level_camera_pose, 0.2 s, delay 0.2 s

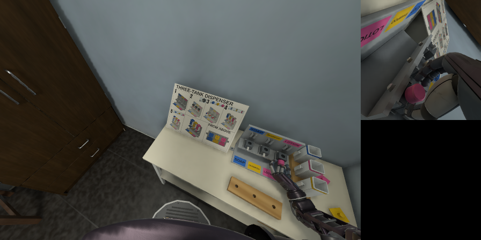R 484 624 213, 44 -4 90, -90 0 44, 39, tips 13 14 105, 20 65 105, 5 65 105, -8 35 52, -18 34 47. Base. Head 7 52. Camera 730, 0 79 61, 100 0 0
R621656303544496590410500544039t500500500i500500500m500500500r500500500l500500500 B500500500 E500500

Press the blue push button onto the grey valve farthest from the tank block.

R616653294545495589411500545039r500499503l501499502
